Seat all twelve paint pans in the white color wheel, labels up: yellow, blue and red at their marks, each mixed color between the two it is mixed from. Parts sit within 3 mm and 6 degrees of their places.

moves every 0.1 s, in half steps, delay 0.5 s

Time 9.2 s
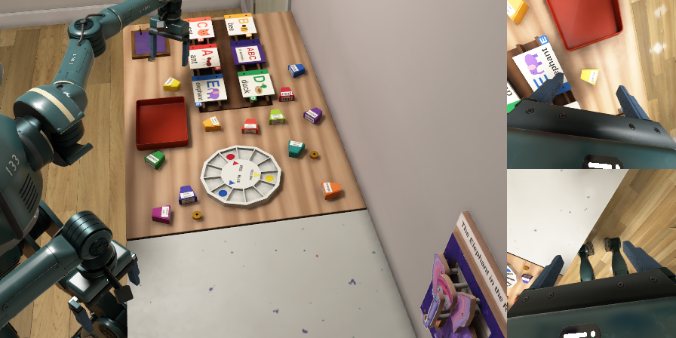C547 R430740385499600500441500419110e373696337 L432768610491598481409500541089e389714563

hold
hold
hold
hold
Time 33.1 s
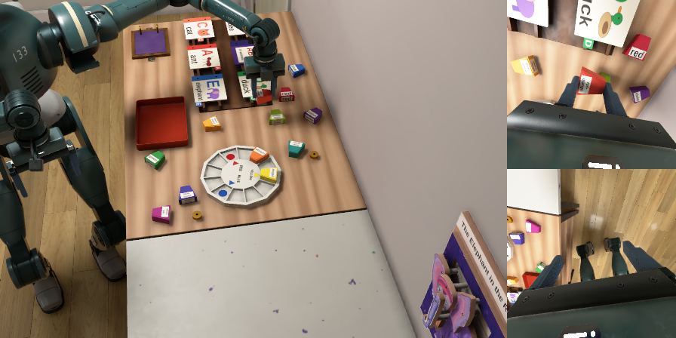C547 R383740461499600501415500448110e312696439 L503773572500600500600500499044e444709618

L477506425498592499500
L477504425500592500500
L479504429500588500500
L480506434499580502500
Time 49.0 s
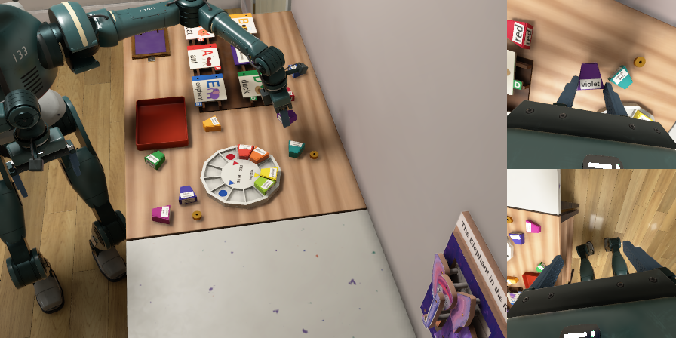C547 R383740461499600501415500448110e312696439 L512776550521598504518500402046e452715606

L392502420499536502500e520514460
L413506436500530503500e518510456
L443508456499522502500
L470512477499512502500
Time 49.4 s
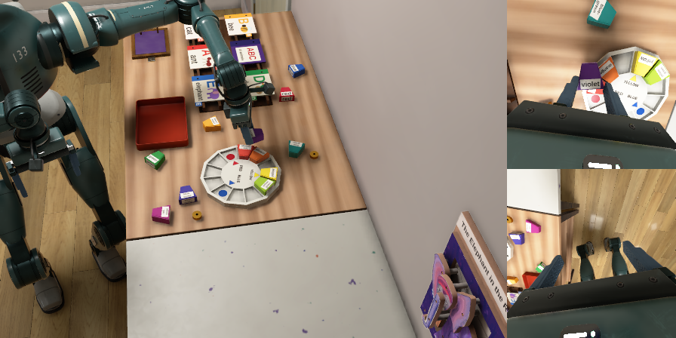C547 R383740461499600501415500448110e312696439 L488776532521598498489501401046e453716604

L486516492
L497516498
L500512500
L502508501
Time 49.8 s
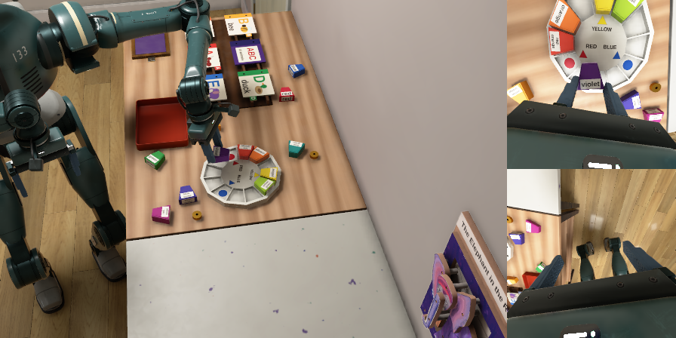C547 R383740461499600501415500448110e312696439 L467777517520598493465501406046e456719596

hold
L500502500
L500500500
hold
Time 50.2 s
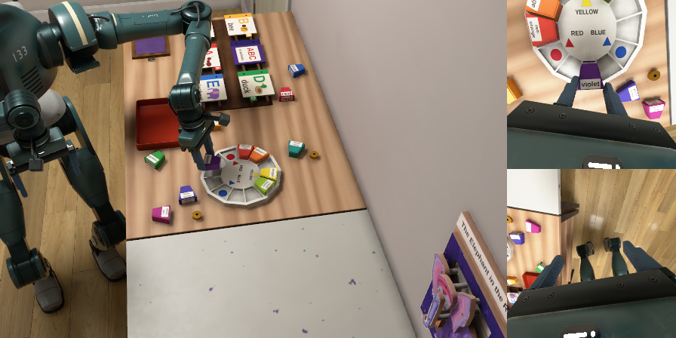C547 R383740461499600501415500448110e312696439 L465780515519598492462500408046e457720595

hold
L501504498501500498500
L501508498
L500512500
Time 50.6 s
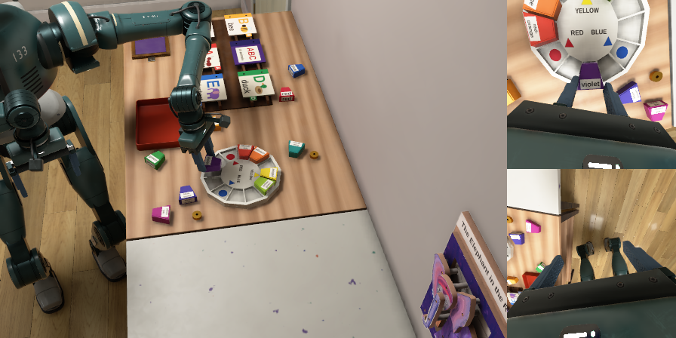C547 R383740461499600501415500448110e312696439 L465781515519598492462500408046e456720595

L500514500
L500518500
L500518500
L500516500
L500512500
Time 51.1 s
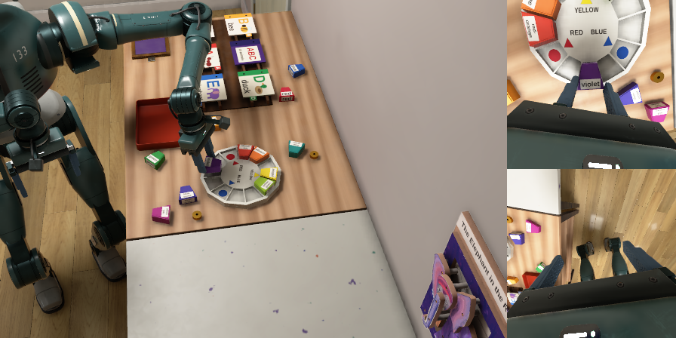C547 R383740461499600501415500448110e312696439 L465782515520598492462501408046e457720594

L500508500
hold
hold
L500500500500500500512
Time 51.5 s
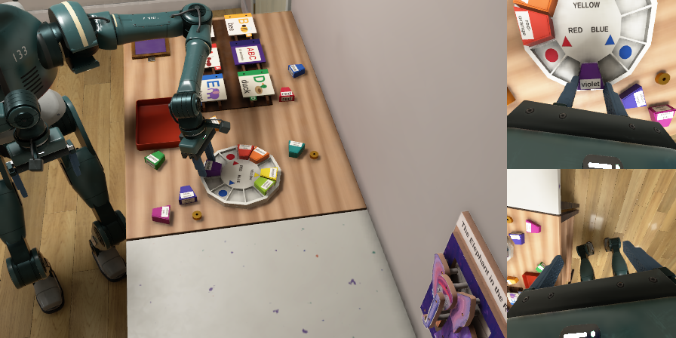C547 R383740461499600501415500448110e312696439 L465786515520598492462501408046e457721594

L500498500
L499490502
L496478502500502500500
L477464507502506504500
L453456515504512508500
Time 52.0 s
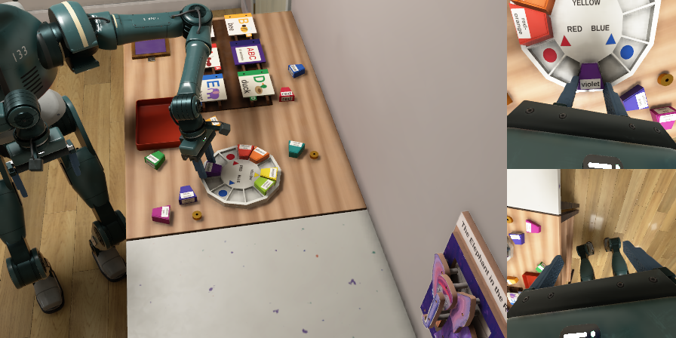C547 R383740461499600501415500448110e312696439 L465787515520598492462501408046e457721593

L422466526506518512500
L397484537508524516497
L387498540509528517500
L390508539509528517500
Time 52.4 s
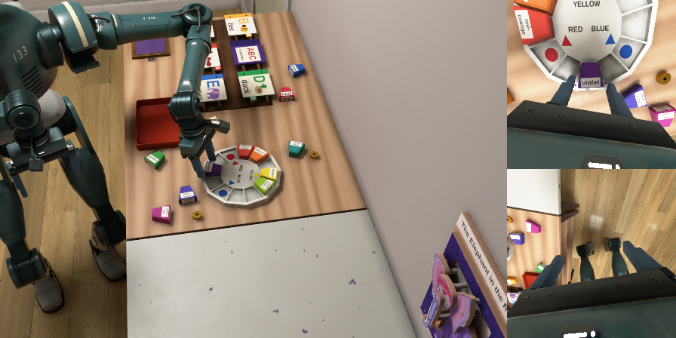C547 R383740461499600501415500448110e312696439 L464784515519598492461501408058e456720595

L410514532509522514500
L436514524507514510500
L466514512504508505500
L488512503
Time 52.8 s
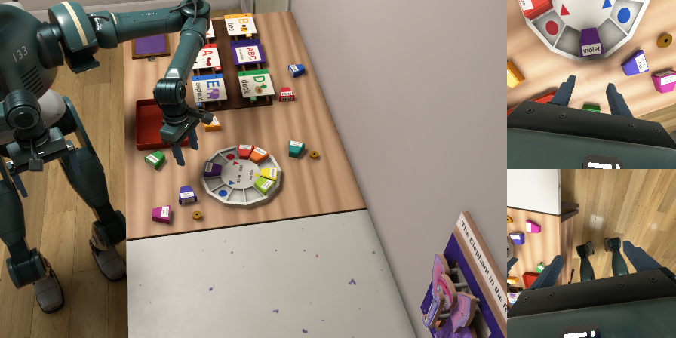C547 R383740461499600501415500448110e312696439 L446778522509599495447501415055e455718598

L497508500
hold
hold
hold
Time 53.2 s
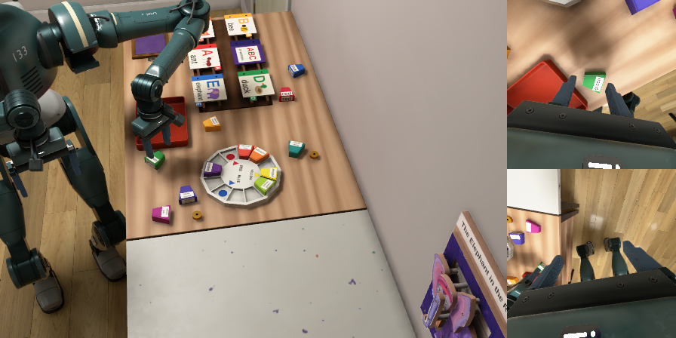C547 R383740461499600501415500448110e312696439 L429781528501600500436500423055e455719598

L498508499
L497516498
L497526498
L500530497
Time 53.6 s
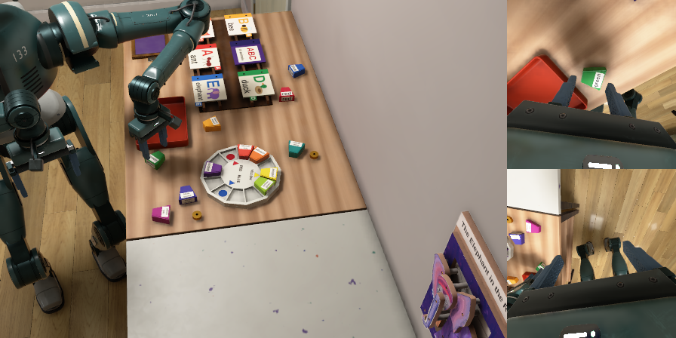C547 R383740461499600501415500448110e312696439 L428782528500600500435500424055e455720598

L500526500
L500520500500500500496
L500512500
L500506500
hold
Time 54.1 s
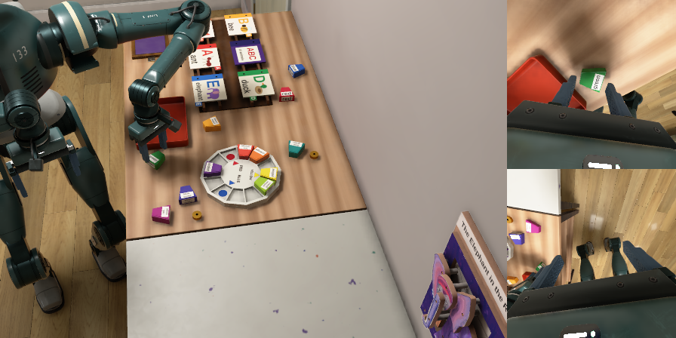C547 R383740461499600501415500448110e312696439 L427786528500600500435500424055e456721597

hold
L500500500500500500496
hold
L500500500500500500496
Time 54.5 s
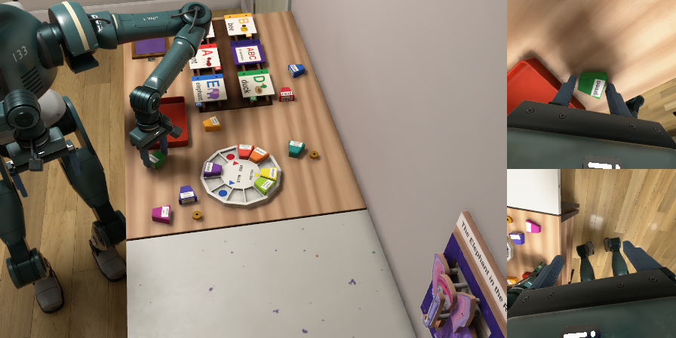C547 R383740461499600501415500448110e312696439 L427790528500600500435500424055e456722596

hold
L500500500500500500496
hold
hold
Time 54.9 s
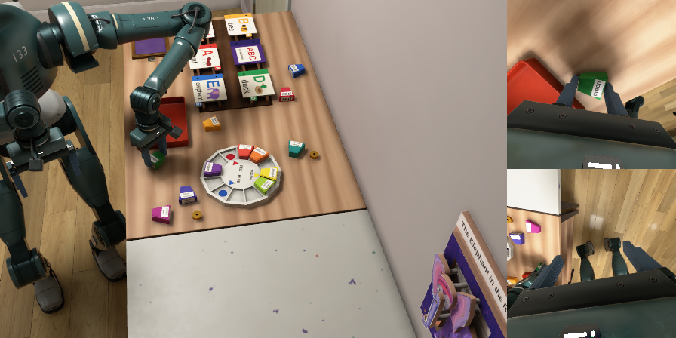C547 R383740461499600501415500448110e312696439 L428790528500600500435500424047e456722596

L500490500
L500474500
L504450498500498500500
L509432494500496500500
L529438485500486500500
L553458473500474500500
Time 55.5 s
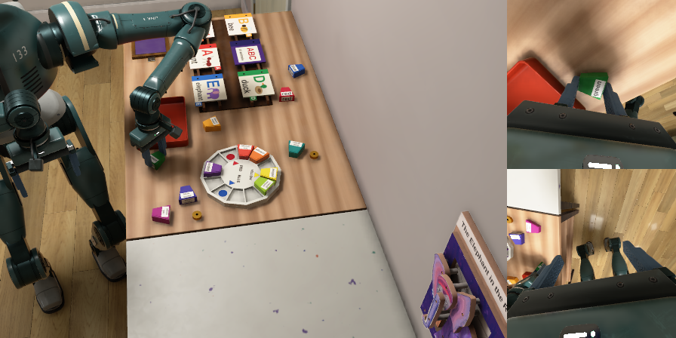C547 R383740461499600501415500448110e312696439 L427790528500600500435500424044e456722596

L580480461502462501500
L599494452501454498500e512500471
L607502448501452498500
L608502447500450497500
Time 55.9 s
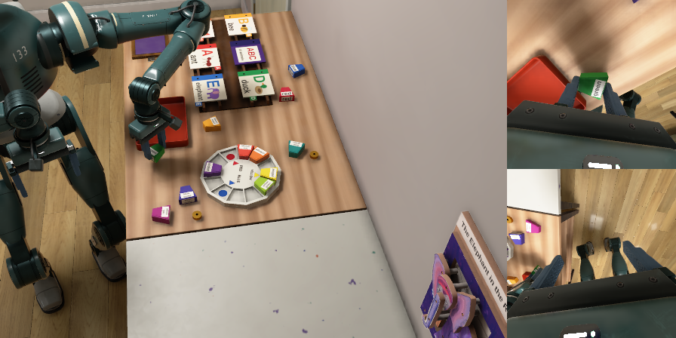C547 R383740461499600501415500448110e312696439 L429779527500600500437500422044e456719597

L608502447500448497500
L611502446500448497500
L610502448500450497500
L610502448500450497500
